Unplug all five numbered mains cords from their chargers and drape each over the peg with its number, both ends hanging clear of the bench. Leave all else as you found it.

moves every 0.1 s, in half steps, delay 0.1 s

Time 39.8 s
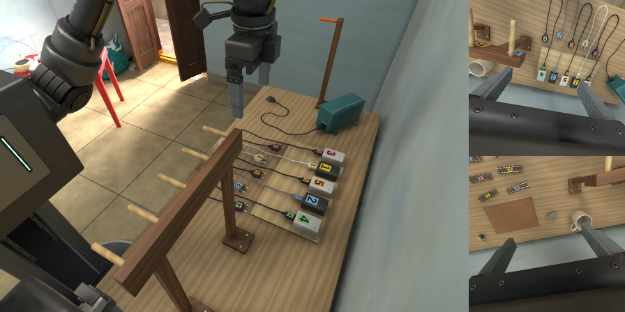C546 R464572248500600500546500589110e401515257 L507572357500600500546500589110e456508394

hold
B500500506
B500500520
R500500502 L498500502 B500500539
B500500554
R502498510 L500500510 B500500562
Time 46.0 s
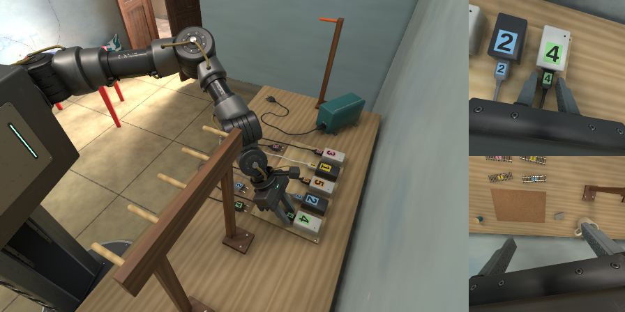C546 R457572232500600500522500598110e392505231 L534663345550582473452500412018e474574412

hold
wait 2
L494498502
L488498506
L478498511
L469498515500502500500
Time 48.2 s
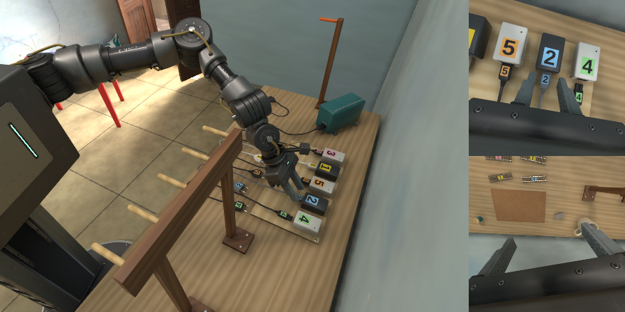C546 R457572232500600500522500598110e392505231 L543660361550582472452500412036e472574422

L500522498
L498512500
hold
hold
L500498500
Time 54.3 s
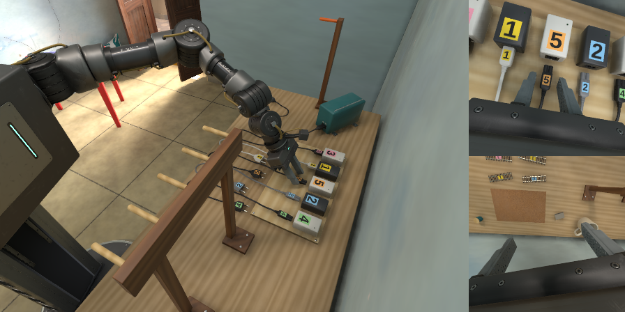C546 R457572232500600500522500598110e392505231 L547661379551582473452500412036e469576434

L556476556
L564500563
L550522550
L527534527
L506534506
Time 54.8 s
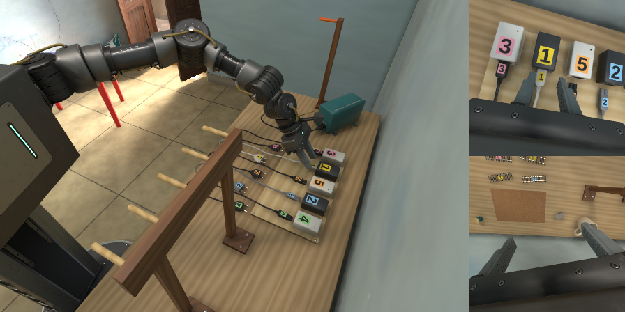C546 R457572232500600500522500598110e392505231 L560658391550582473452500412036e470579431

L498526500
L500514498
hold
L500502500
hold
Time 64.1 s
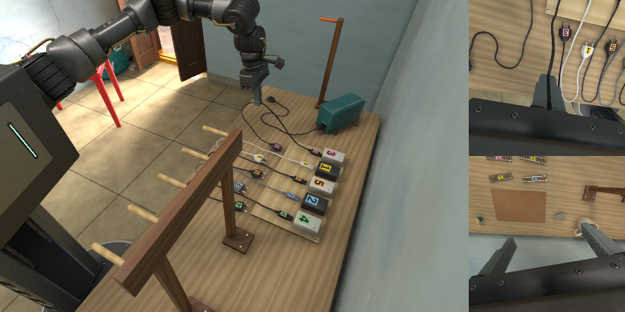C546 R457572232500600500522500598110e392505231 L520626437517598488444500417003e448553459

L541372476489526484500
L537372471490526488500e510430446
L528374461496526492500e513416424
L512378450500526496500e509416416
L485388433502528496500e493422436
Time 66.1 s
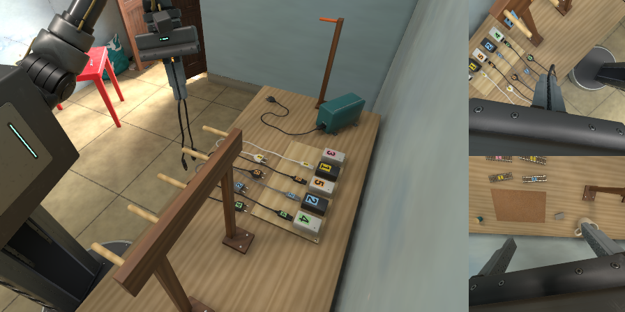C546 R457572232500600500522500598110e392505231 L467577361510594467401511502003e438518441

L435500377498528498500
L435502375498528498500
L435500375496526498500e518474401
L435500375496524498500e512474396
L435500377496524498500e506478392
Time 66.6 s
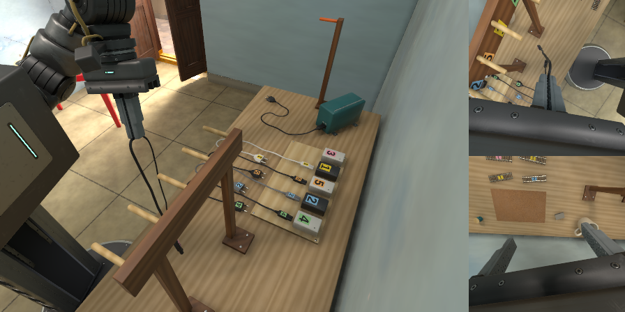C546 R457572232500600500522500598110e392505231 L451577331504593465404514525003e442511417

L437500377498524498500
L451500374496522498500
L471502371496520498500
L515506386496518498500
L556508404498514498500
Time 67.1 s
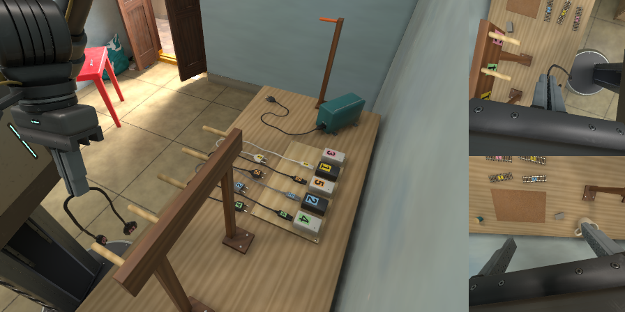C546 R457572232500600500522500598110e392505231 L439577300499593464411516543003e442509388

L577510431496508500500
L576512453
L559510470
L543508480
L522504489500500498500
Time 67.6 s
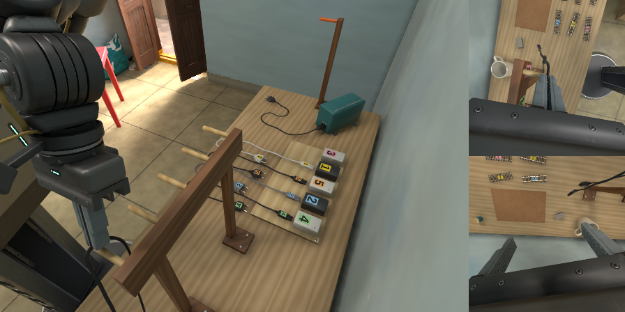C546 R457572232500600500522500598110e392505231 L455580286497593462413516547003e445515376

hold
hold
hold
hold
hold
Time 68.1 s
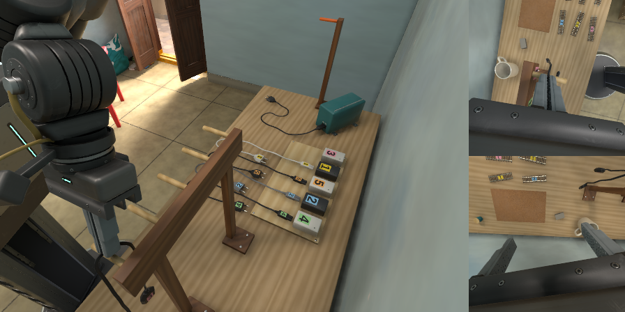C546 R457572232500600500522500598110e392505231 L456580285498593463414517547003e445515376

L500500500500500500510
hold
hold
hold
L500498502
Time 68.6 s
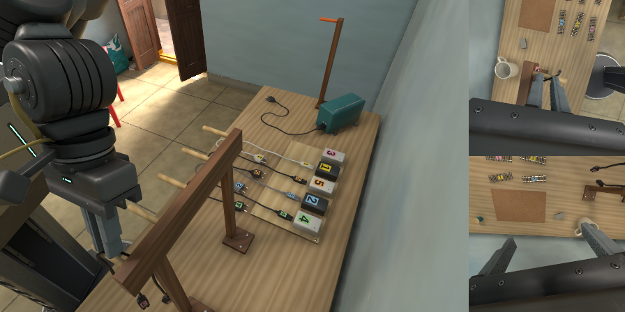C546 R457572232500600500522500598110e392505231 L456580285498593463414517547013e445515376

L498484510
L491472526500498500507
L472476555500492502500
L455488584502486502500e493476582
L442502606504478504500
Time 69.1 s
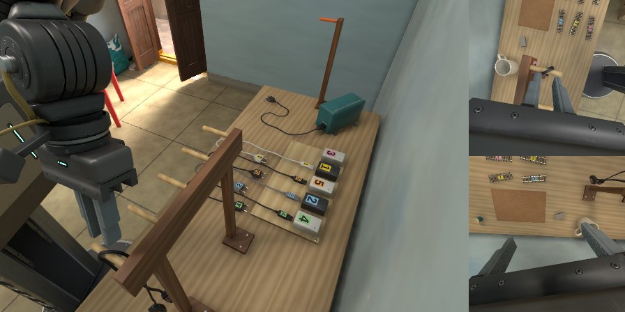C546 R457573232500600500522500598110e392505231 L453577292498593463412516544020e444511386

L441512616506472506500
L451528620508466508500
L465542625510464508500
L479554623510460508500e502512590
L491562622510458508500e503518586
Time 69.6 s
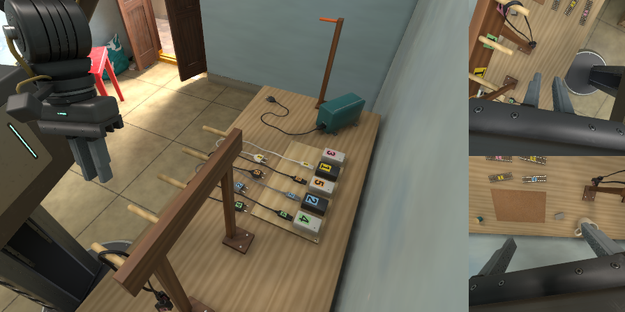C546 R457572232500600500522500598110e392505231 L442583322503595468403510520020e444511410

L505570618510456508500e507526580
L519574615510456508500e511536574
L532574609510456510500e511540572
L540576606510454510500
L546576604512454508500
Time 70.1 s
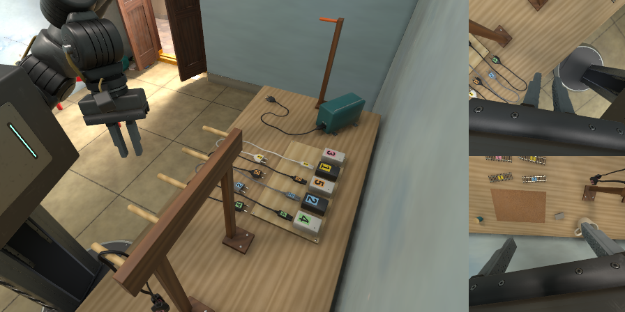C546 R457572232500600500522500598110e392505231 L446600350507597477402503483020e447521430

L550576604512454508500
L554576600510454508500
L556576600510454508500e510560558
L558576600510454508500e504558554
L558576598510456506500
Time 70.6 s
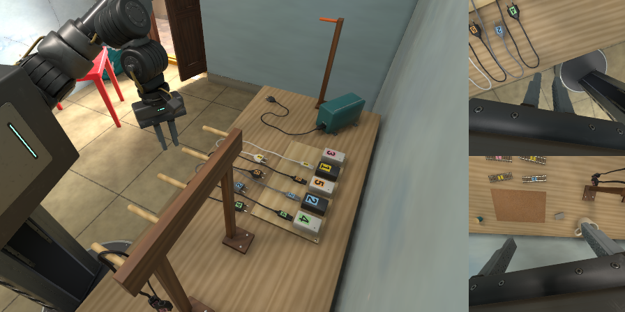C546 R457572232500600500522500598110e392505231 L459620375506599487416498446020e450536445

L556574596510458506500
L556574598510460506500
L558574598508462506500
L556574596508466504500e493554538
L552568590506472502500e491544530
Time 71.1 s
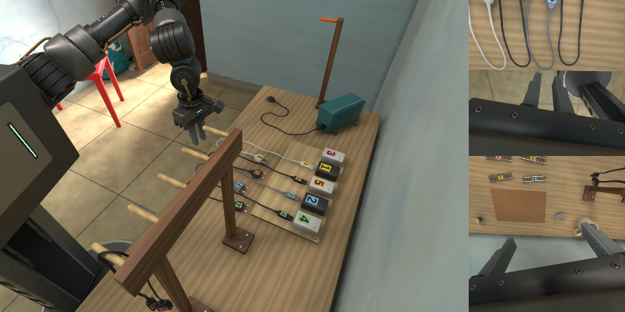C546 R457572232500600500522500598110e392505231 L473639400502600496440498420020e449552457

L549562580506476502500
L538546560504482502500
L526530539504490500500
L515514519502496498500
hold
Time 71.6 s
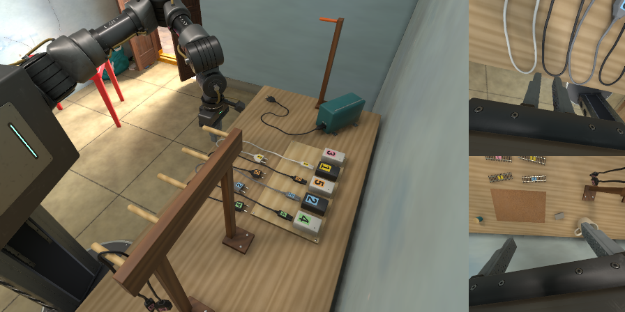C546 R457572232500600500522500598110e392505231 L482651416499600500454500411020e449559461

L500498500
L500498500500500500500
hold
hold
L506504504500498500500
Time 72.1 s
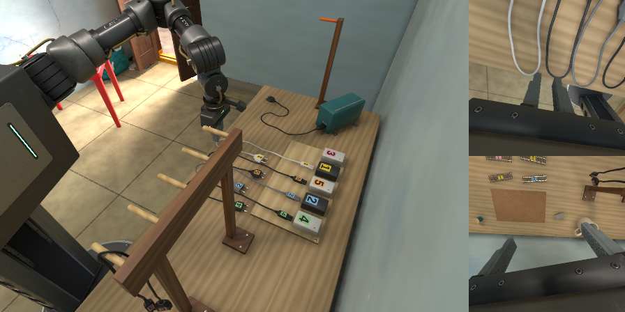C546 R457572232500600500522500598110e392505231 L482651416500600500454500411020e449559461

L516510513500494500500
L531520527500486500500
L546530542500478500500
L554538550500472500500
L556544552500472498500e508538502
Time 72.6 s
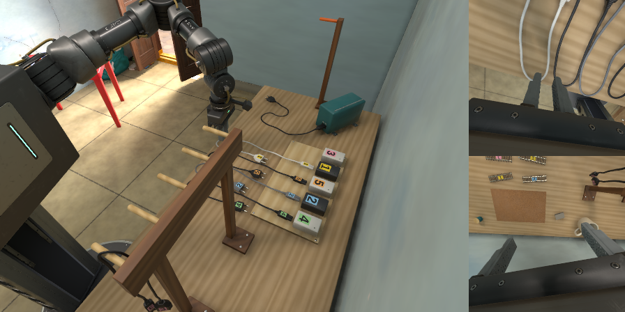C546 R457572232500600500522500598110e392505231 L490656422499600500465500406020e450563461

L546546544500476498500
L535548533500484498500
L521542517
L510532508
L502520502
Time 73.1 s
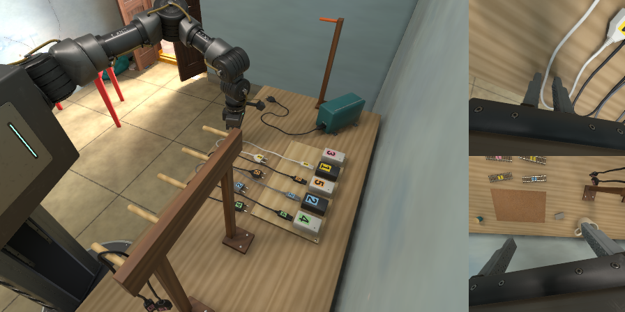C546 R457572232500600500522500598110e392505231 L499667430500600500478500402020e453570459

Le500514502
L500502500500500500500
L500502500500500500480
hold
hold
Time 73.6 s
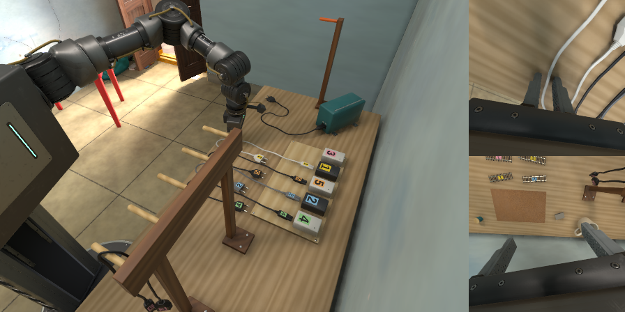C546 R457572232500600500522500598110e392505231 L499668431500600500478500402018e453572460

hold
hold
hold
hold
L504484498
L510462494
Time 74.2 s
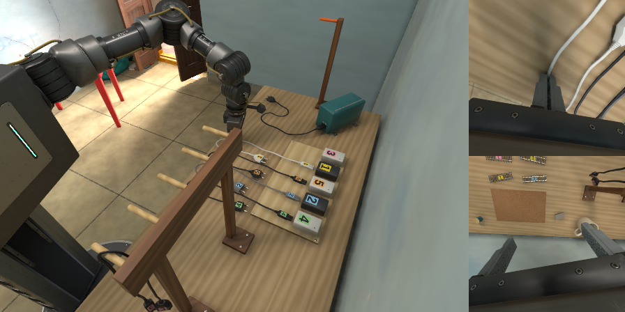C546 R457572232500600500522500598110e392505231 L499668431500600500478500402002e452571460

L518428489498500496500
L525402485498504492500
L529384483497512486500
L533376481497520482500e478442507
L531378483495524480500e474444509
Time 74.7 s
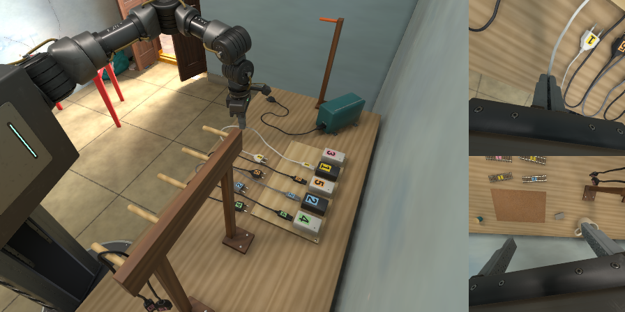C546 R457572232500600500522500598110e392505231 L505644427509600497471500404002e449561461

L533376481493528478500e474450509
L533376483491530480500e472456511
L535374481489534480500e476456505
L533376481489536482500e478442493
L531376479491536484500e483438483
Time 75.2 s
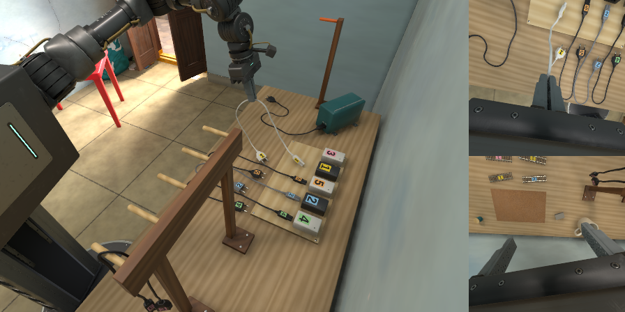C546 R457572232500600500522500598110e392505231 L513613423524596484447500416002e443548462

L523376473496538488500e491432468
L509380462500540494500e498422450
L490388446502540496500e494420448
L469400433502540496500e482424453
L443422420502542496500e471440473
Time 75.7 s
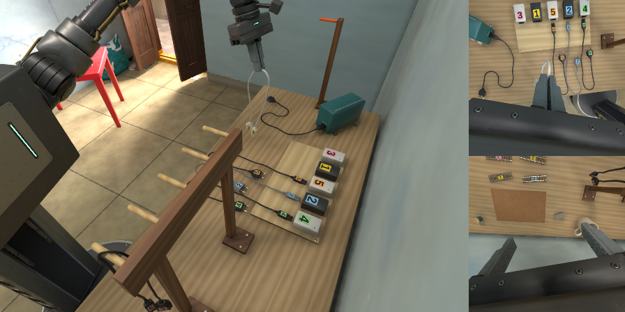C546 R457573232500600500522500598110e392505231 L514584412524594475421503438002e440530452

L423446415502544496500e470458489
L411472410502544496500e474478505
L407490412502542498500e480490511
L405498412500542498500e484494511
L403500412500542496500
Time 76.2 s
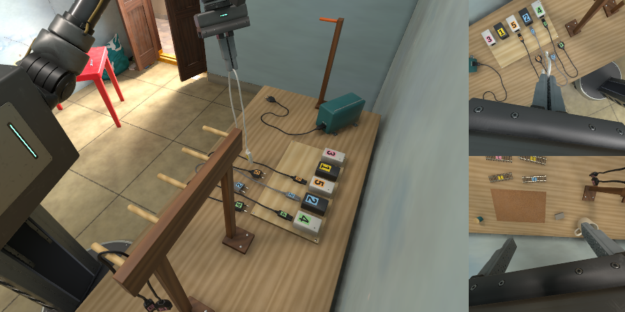C546 R457572232500600500522500598110e392505231 L493577390517594470405508471002e434523452

L405500410500542496500
L408500406500542496500
L416502399498540498500
L424502395498540498500
L432502389498538496500
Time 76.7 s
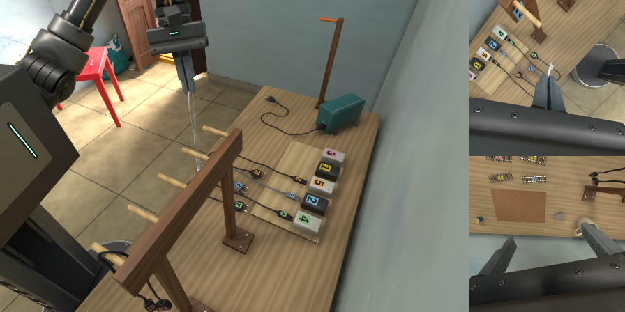C546 R457572232500600500522500598110e392505231 L471577366509594466401512506002e435520447

L436500385498536496500
L439500381498534496500
L443500380496534498500
L461504378496532498500e530480405
L485504379496528498500e528484397
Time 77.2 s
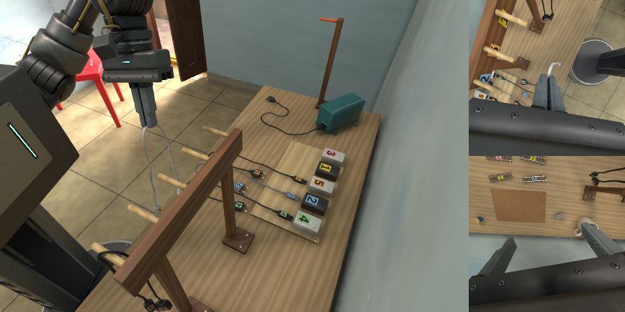C546 R457572232500600500522500598110e392505231 L456577338502593464408515535002e442514427

L528506397496524498500e530494403
L563508418496518498500
L578510443498510498500
L572512461
L555510474
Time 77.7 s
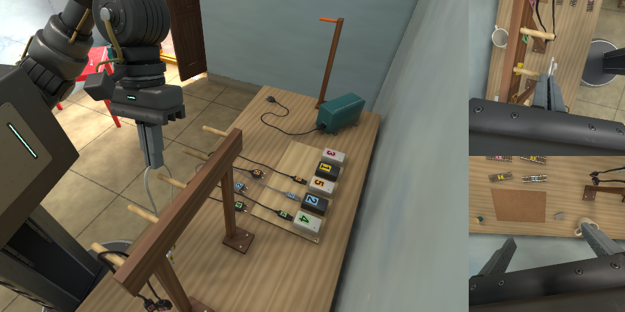C546 R457573232500600500522500598110e392505231 L468579318497593463414517548002e449515407

L539508484
L520504491
hold
hold
hold
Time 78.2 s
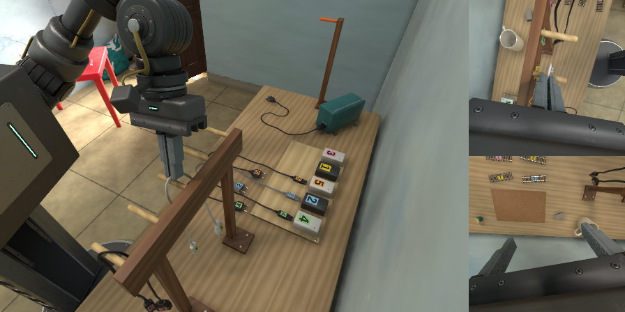C546 R457572232500600500522500598110e392505231 L473580316498593462413517547002e450516403

hold
L500500500500500500511
hold
hold
hold
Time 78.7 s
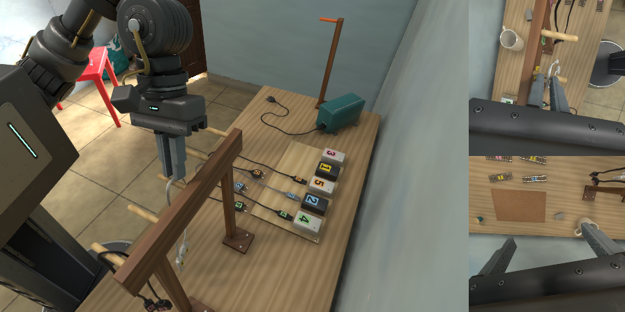C546 R457572232500600500522500598110e392505231 L473580316498593462413517547013e450516403

L498496502
L496482510
L487472526500498500507
L462476551502488502500
L437490574504478506500
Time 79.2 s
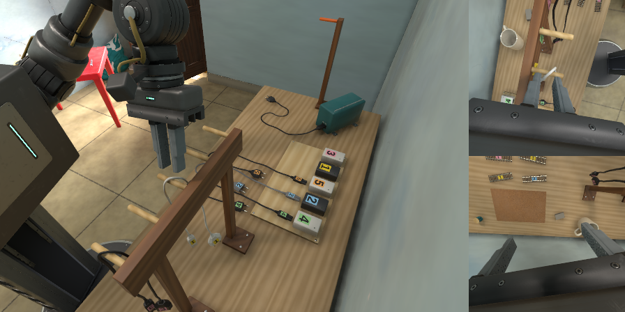C546 R457573232500600500522500598110e392505231 L470577321499593463412517544020e448514408

L420508593506466506500
L418524603510458508500e468500593
L428546605512454510500e471508587
L444564608512450512500e481518579
L466582605512444512500e495530570
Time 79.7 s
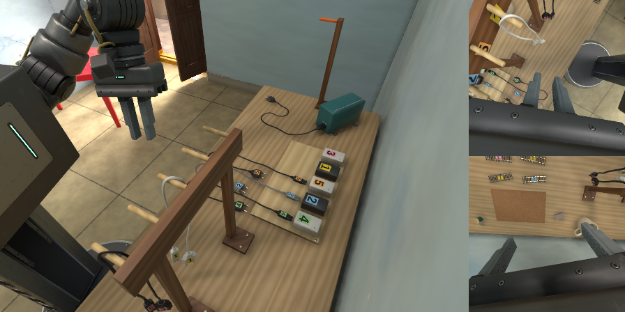C546 R457572232500600500522500598110e392505231 L453584345505595470401509512020e442516430

L488596604514442513500e506536556
L508604596514442513500e514542541
L523604589514440513500
L533606583514440511500
L541606582514442511500
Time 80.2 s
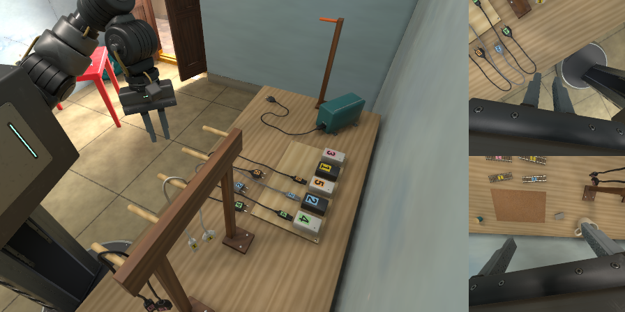C546 R457572232500600500522500598110e392505231 L455609369507598483408500462020e446527441

L545608582512444510500
L547606578512446510500e529566521
L547606578512448508500e525566521
L545602576512452508500e521564523
L543596572510458506500
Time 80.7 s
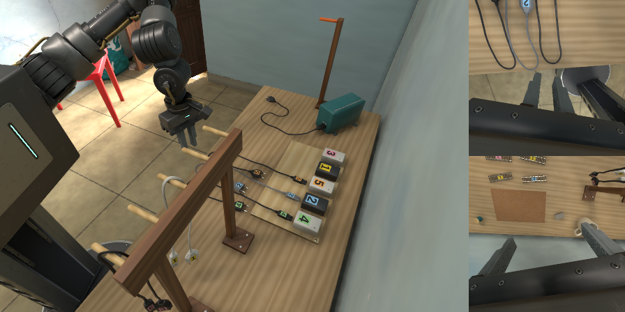C546 R457572232500600500522500598110e392505231 L466636388502600495435498424020e453544447

L539588566508466504500
L532566549506476502500
L521544533504486502500
L511520514502494500500
L504506504
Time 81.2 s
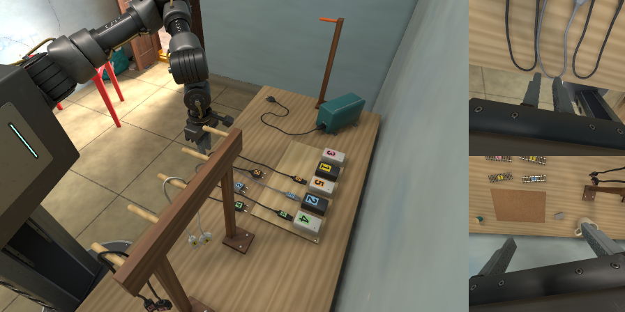C546 R457572232500600500522500598110e392505231 L473651400499600500450500413020e455555451

hold
hold
hold
L510506508500496500500
L521514519500492500500
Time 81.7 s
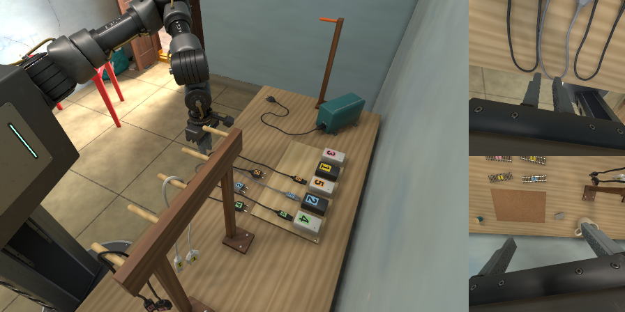C546 R457572232500600500522500598110e392505231 L474651400500600500451500413020e455555451

L539526536500484500500e495532522
L552534548500478500500e495542524
L556542554500474500500e495540522
L554546550500476498500e500530510
L543548538500482498500e504530504
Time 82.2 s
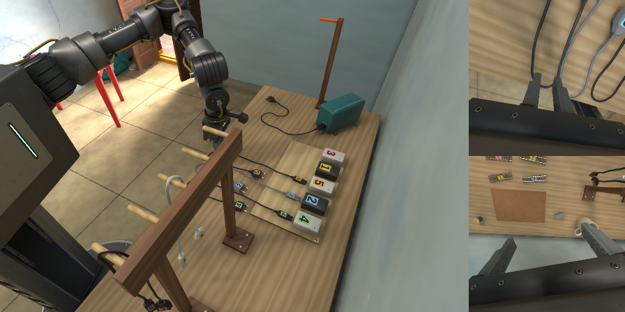C546 R457572232500600500522500598110e392505231 L486660411499600500467500406020e455564455

L531546527e504534504
L515538515500496498500e504534502
L506528506e502532504
L500514500
L500506500500500500500
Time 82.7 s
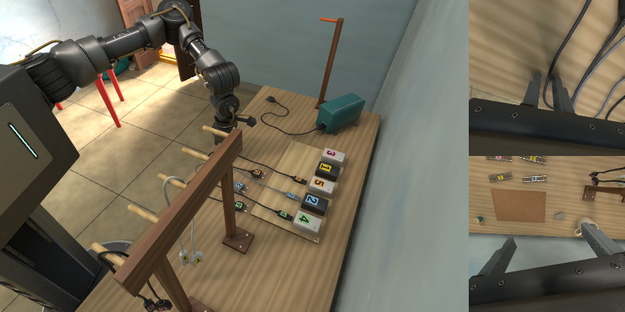C546 R457572232500600500522500598110e392505231 L490668414500600500471500404020e455571456

hold
L500502500500500500480
hold
hold
hold
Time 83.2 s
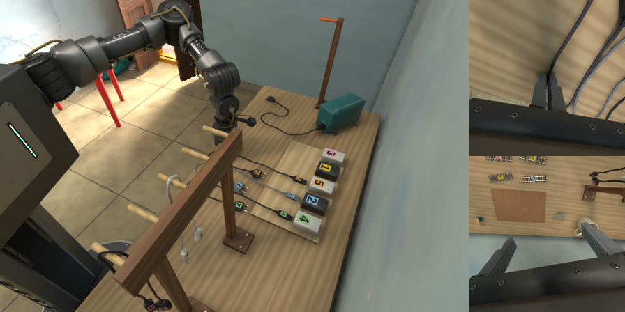C546 R457572232500600500522500598110e392505231 L490668415500600500472500404003e455571456

hold
hold
L504484496
L508460494
L514426491498502496500
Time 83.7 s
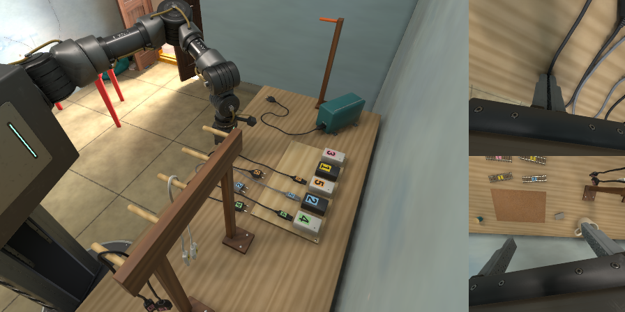C546 R457572232500600500522500598110e392505231 L491665414500600500472500404003e455569456

L516400491498504492500
L520382489497514486500
L522376489493524484500e467438517
L523372487491532480500
L523372487489536480500e457442520
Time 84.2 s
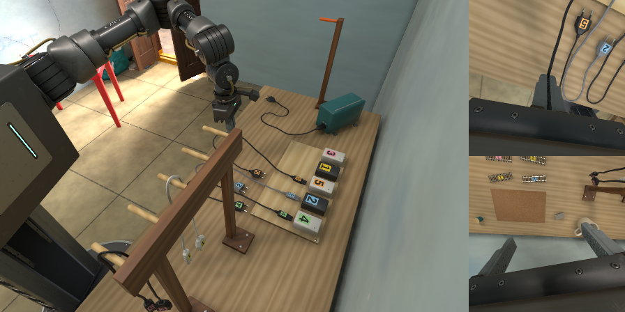C546 R457572232500600500522500598110e392505231 L496637411512599494458500409003e448556460

L525370487489540480500e455444520
L524370489487542479500e459450516
L523372485489544482500e466456511
L521372483489548484500e474452497
L513376476494550490500e481434477
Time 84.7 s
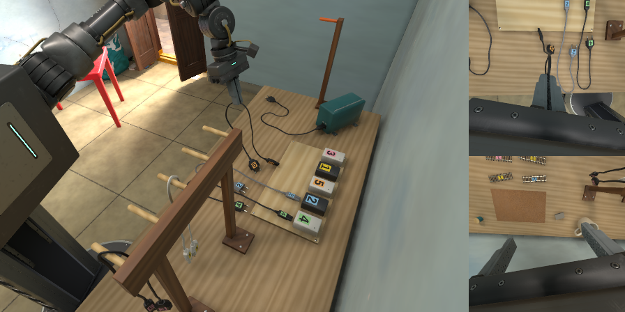C546 R457572232500600500522500598110e392505231 L501605408523595477427501431003e439543463

L501378466500550494500e488424459
L482386449502550494500e484416451
L461400432502550494500e480424453
L437430419502550494500e479444469
L421460413502550494500
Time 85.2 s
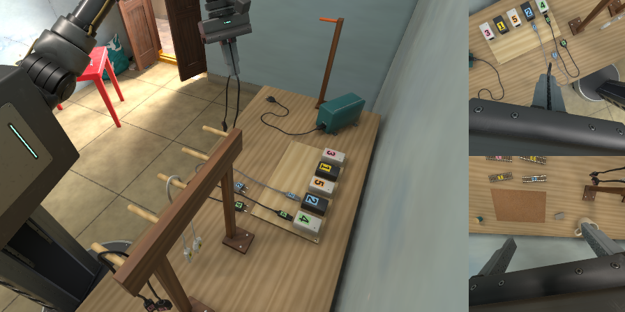C546 R457572232500600500522500598110e392505231 L495579394516594469405506468002e434525453

L413484411500550494500
L412496408500550494500
L412500400500550494500
L418502395500548496500
L424502389498546496500
